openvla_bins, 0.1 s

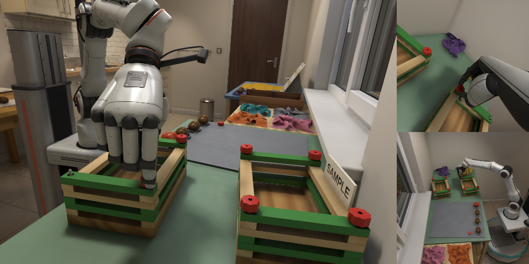R -89 75 439, -3 95 32, -1 32 -95, 8, tips 15 46 176, 28 87 178, 9 64 99, -14 59 88, -31 57 79. Base. Camera 347, 4 -95 -32

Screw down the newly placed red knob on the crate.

128 128 128 128 128 128 0 128 128 128 128 128 128 128 128 128 128 128 128 128 128 128 128 128 128
